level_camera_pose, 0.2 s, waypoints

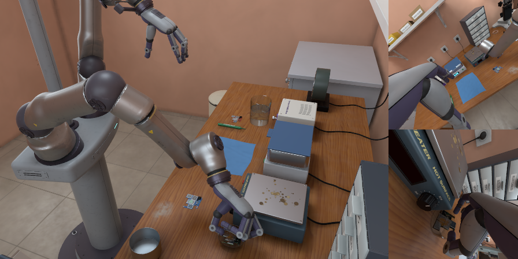R 71 675 498, -27 80 -53, 89 1 -45, 19, tips 17 23 116, 26 80 114, 5 36 96, -11 30 86. L -112 345 976, 0 100 0, -93 0 37, 106, tips 17 12 136, 28 -115 137, 6 -116 138, -18 -116 134. Camera 1455, -2 55 84, 100 3 0
R518669374473580447589501455019t500500500i500500500m500500500r500500500 L472586494500600500407500537106t500500500i500500500m500500500r500500500

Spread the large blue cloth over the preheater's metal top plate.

R515660376473580447589500455019t500501500i500499500m500501502r500500501
